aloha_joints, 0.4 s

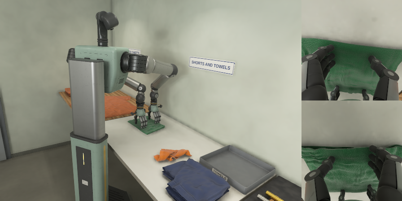R joints 81 25 -122 81 -54 -3 -96, 530 -191 30, -1 -2 -100, -46 -89 2, 87, tips 0 -53 145, 23 52 147, 0 52 146, -23 51 147. L joints 68 -11 -109 73 -69 -17 56, 386 -123 28, 0 0 -100, 48 88 0, 87, tips 0 53 145, 23 -52 147, 0 -52 147, -23 -52 147. Torso joints 865. Base. Camera -1009 -755 722, 89 35 -30, 37 -93 5
[1.179, -0.186, -1.909, 1.273, -1.203, -0.297, 0.975, 0.69, 0.000, 0.053, 0.145, 0.023, -0.052, 0.147, 0.000, -0.052, 0.147, -0.023, -0.052, 0.147, 1.415, 0.443, -2.136, 1.408, -0.945, -0.052, -1.675, 0.69, 0.000, -0.053, 0.145, 0.023, 0.052, 0.147, 0.000, 0.052, 0.146, -0.023, 0.051, 0.147, 0.865, 0.000, 0.000, 0.000]

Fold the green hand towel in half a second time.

[1.172, -0.187, -1.915, 1.262, -1.194, -0.299, 0.966, 0.70, 0.000, 0.053, 0.145, 0.023, -0.052, 0.147, 0.000, -0.052, 0.146, -0.023, -0.052, 0.147, 1.406, 0.437, -2.138, 1.396, -0.938, -0.053, -1.678, 0.70, 0.000, -0.054, 0.145, 0.023, 0.051, 0.147, 0.000, 0.051, 0.146, -0.023, 0.051, 0.147, 0.865, 0.000, 0.000, 0.000]
